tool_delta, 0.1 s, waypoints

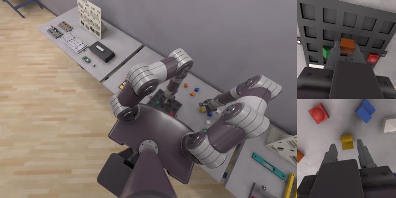R 475 830 228, 0 100 0, 19 0 -98, 48. L 156 813 298, 1 100 1, 77 0 -64, 29. Base. Camera 884, 0 93 36, 100 0 0

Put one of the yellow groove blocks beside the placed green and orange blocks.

R498501527500500501500 L501499531500499501488 B500500501
